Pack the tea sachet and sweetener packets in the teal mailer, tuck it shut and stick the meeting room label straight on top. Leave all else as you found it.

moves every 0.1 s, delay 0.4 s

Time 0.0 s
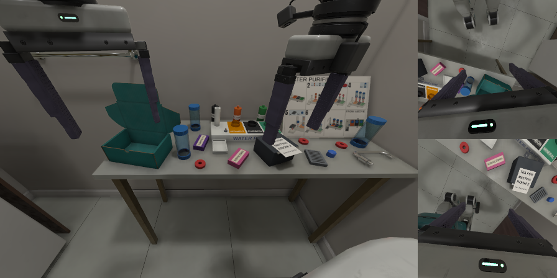C535 R546543312500600500591500541128e609494277 L455536308500600500409500459128e422483243

hold
R500498500 L500498500
R500493500e500493500 L500493500e500493500
R500487500e500486500 L500487500e500486500
R500482500e500481500 L500481500e500481500
R500477500e499479500 L500477500e501480500
R500475500e499478499 L500475500e502479500
R500478500e499479500 L500478500e501480500
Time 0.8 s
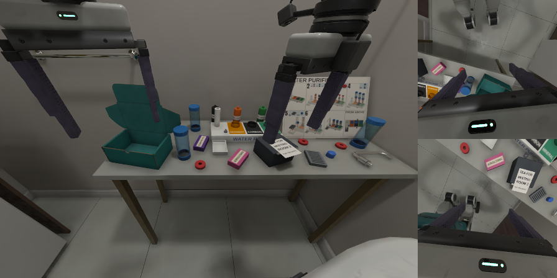C535 R546543312500600500591500541128e609494277 L455535308500600500409500459128e422482242

R500480500e500480500 L500480500e500480500
R500480500e500480500 L500481500e499480500
R500480500e500480500 L500480500e500480500
R500480500e500480500 L500480500e500480500
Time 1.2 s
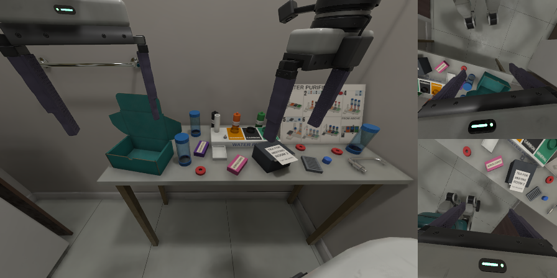C535 R545541312500600500591500541128e609494277 L455534308500600500409500459128e422482243

R500480500e500480500 L500480500e500480500
R500481500e500480500 L500481500e499480500
R500481500e500480500 L500480500e500480500
R500481500e500481500 L500480500e500480500
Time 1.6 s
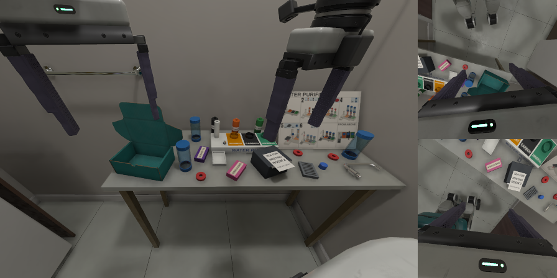C535 R545541312500600500591500541128e609494277 L455534308500600500409500459128e422482243

R500481500e500481500 L500481500e500480500
R500481500e500481500 L500481500e499480500
R500483500e501482501 L500484500e498480500
R500489500e502485501 L500490500e498483500
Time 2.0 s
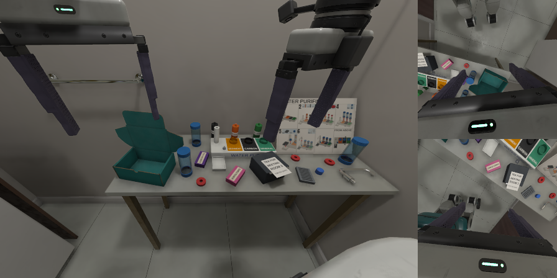C535 R545541312500600500591500541128e609494277 L455534308500600500409500459128e422482243

L500496500
hold
hold
hold
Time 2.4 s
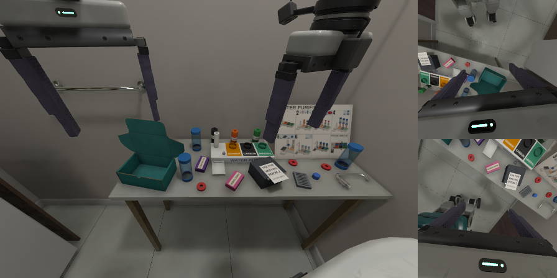C535 R545543312500600500591500541128e609494277 L455536308500600500409500459128e422483243

L500499500
R500499500
R501499501
R503499501500501500500
R505499502500503501500
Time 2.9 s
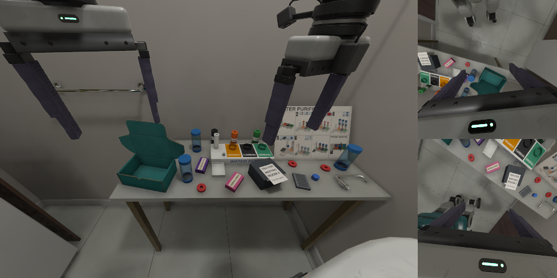C535 R545543312500600500591500541128e609494277 L455536308500600500409500459128e422482243

R508499503501504502500e506504495
R511499504501506502500e508504492
R513499505501507502500e508505492
R515499506501508502500e509507492
R517499507501509503500e511510491
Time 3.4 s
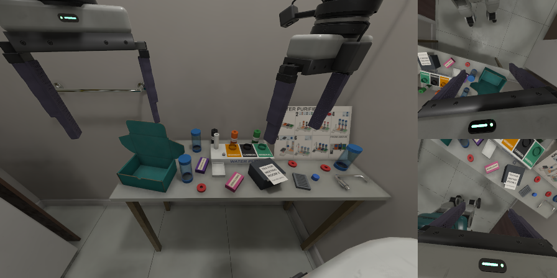C535 R547543313499600500592501538128e611496276 L455536308500600500409500459128e422482242

R519500507500509504500e512512491
R520501507500510504500e513514491
R520503507500511505500e513515491
R520505506499511505500e514518491
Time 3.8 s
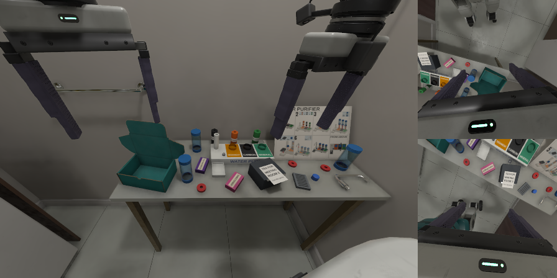C535 R553543315495600502596504527128e615499272 L455536308500600500409500459128e422483242

R520507506499511505500e513520493
R519509506499511505500e512521494
R518511506498510506500e510522496
R515513507497509506500
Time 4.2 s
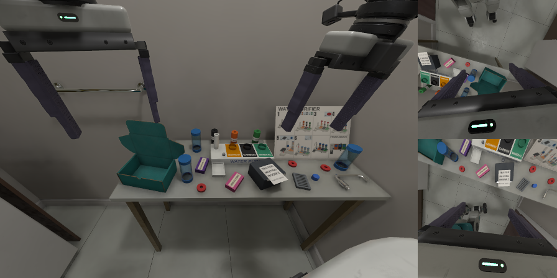C535 R562544318488599503599512512128e621507268 L455536308500600500409500459128e422482242

R512514507496508506500
R509516507496508505500e506524503
R505517507496507504500e504526508
R502517507496505504500e502525510
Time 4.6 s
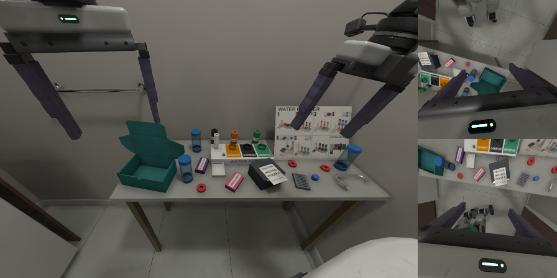C535 R570548321479598503598521496128e626518267 L455536308500600500409500459128e422483243

R499517508496504504500e499523514
R495516509495503503500e497520516
R492515509496502501500e496518519
R490513509496502500500e494515519
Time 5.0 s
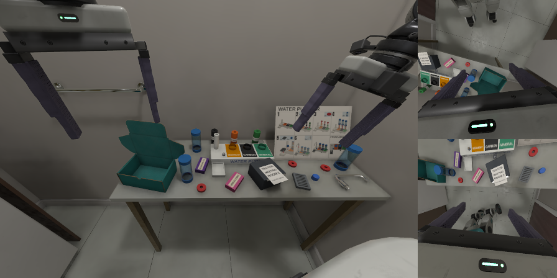C535 R573555324471596500594529483128e628528269 L455536308500600500409500459128e421483242

R489510510497501499500e493510520
R488509510498500497500
R488507510498500497500e490506520
R488505510499500496500e490500518 Le499499500
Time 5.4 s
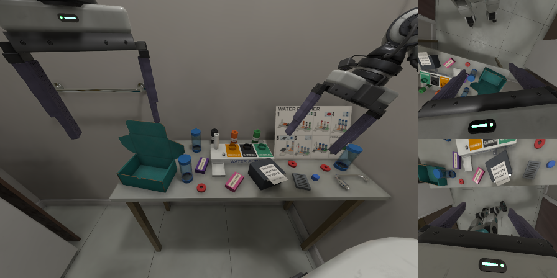C535 R571562328467594495592532477128e626536277 L455536308500600500409500459128e422482242

R489503509500500495500e488497517
R490499510501500493500e488494518 Le500502500
R492498510501500493500e488491515
R494497510501501494500e490490512
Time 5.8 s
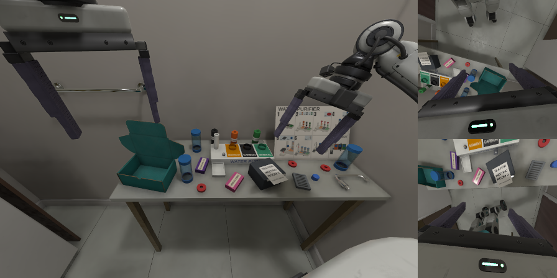C535 R566566333470595492593527476128e622539285 L455536308500600500409500459128e421483242

R496496509501501493500e491489510
R497495508502501493500e491487509
R498494507503502493500e492490508
R499494507503502494500e493489506
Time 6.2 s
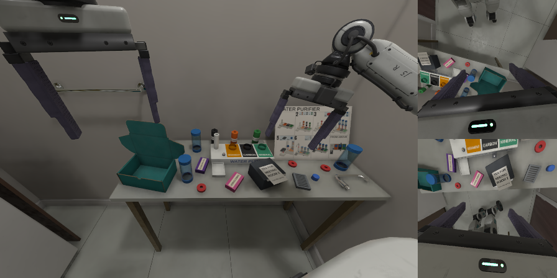C535 R562565337479598492595518476128e617535292 L455536308500600500409500459128e422483243

R500494506502502494500e494487504
R501493505502502495500e495489503
R502494505502501496500e496491502
R502495504502501496500
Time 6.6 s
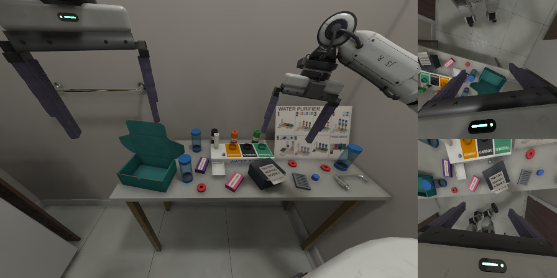C535 R561563340490599495596509474128e614530296 L455536308500600500409500459128e422483243

R501496503502501497500
R501497502501501498500
hold
hold
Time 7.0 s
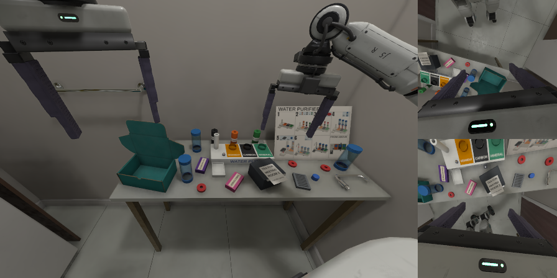C535 R561560343497600498596502472128e612526297 L455536308500600500409500459128e422483243

hold
B500500503
B500500511
B500500523
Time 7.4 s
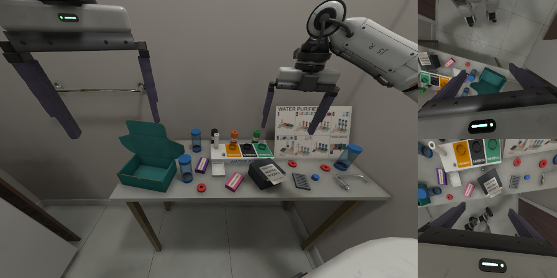C535 R562559343500600500596500470128e611525298 L455536308500600500409500459128e421483243

R499500500 L499500500 B500500535
R498500500 B500500546
B500500556
R499500501 L499500499 B500500564
B500500569
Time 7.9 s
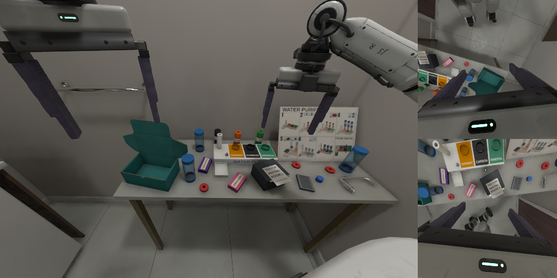C535 R562559343500600500596500470128e609525299 L455536308500600500409500459128e421483241

R499500500 B500500573
B500500575
B500500575
B500500573
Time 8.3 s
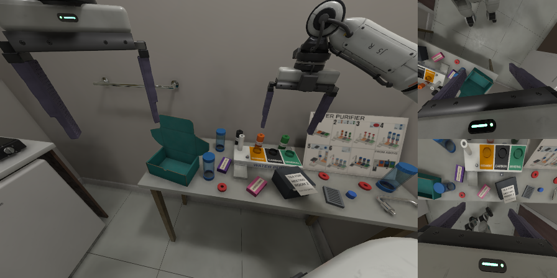C535 R561559344500600499596500470128e608525301 L455536308500600500409500459128e420483240

B500500569
R500500500501500500500 L500500500 B500500563
R501500500 B500500555
B500500545
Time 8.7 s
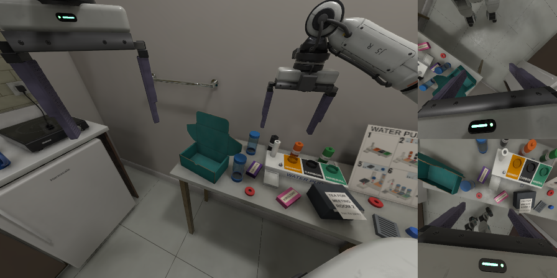C535 R561559344500600499596500470128e608525301 L455536308500600500409500459128e420483240

B500500534
R501500499 L501500500 B500500523
B500500511
R502500500 L502500501 B504500503
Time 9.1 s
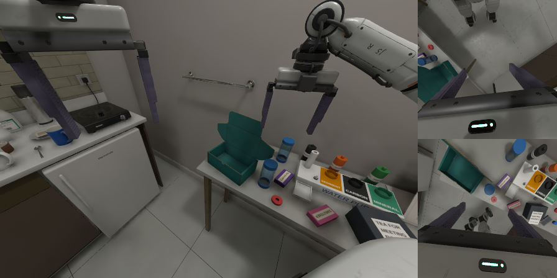C535 R561559344500600500596500470128e610525300 L455536308500600500409500459128e421483241

B512500500
B524500500
R498501502 L498501502 B535500500
B545500500
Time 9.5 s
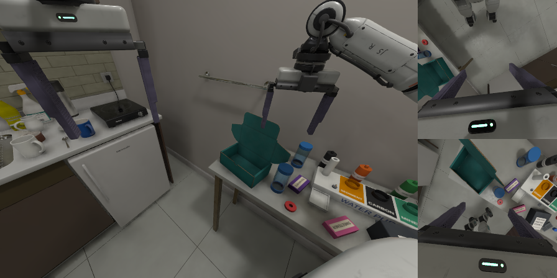C535 R562559343500600500596500470128e611525298 L455536308500600500409500459128e421483243

B553500500
B558500500
B562500500
B565500500
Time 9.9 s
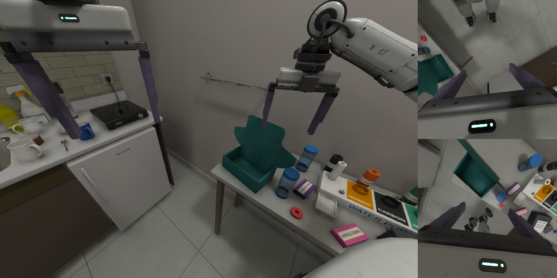C535 R562559343500600500596500470128e610526300 L455536308500600500409500459128e420483245

B565500500
B562500500
B558500501
B553500501
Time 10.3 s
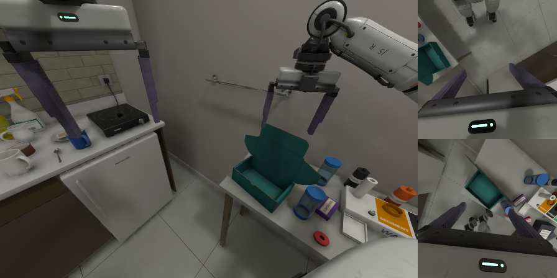C535 R562559343500600500596500470128e610525301 L455535308500600500409500459128e420483246

B545500500
B536500500
B525500500
B514500500
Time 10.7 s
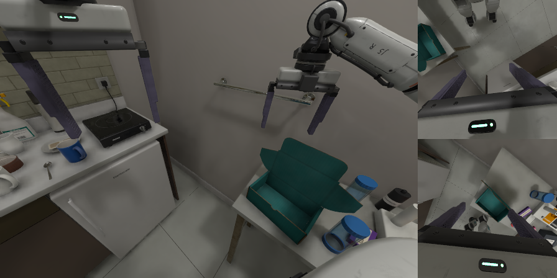C536 R562559343500600500596500470128e610525300 L455536308500600500409500459128e420483245

B504500498
B500500493
B499500485
B500500475
